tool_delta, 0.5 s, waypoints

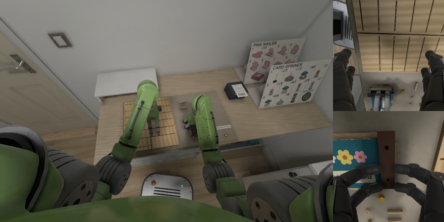R 164 757 344, 1 100 1, -99 1 -15, 18, tips 18 -18 130, 18 16 131, -18 16 131, -18 -18 131. L -72 646 324, 0 100 0, -16 0 99, 126, tips 18 74 147, 18 -75 147, -18 -74 147, -18 74 147. Base. Camera 813, 0 86 52, 100 0 0

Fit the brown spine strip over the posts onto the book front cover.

R501499512500500500485t500503498i500495498m500495498r500506496 L500499500t500500500i500500500m500500500r500500500 B500500500
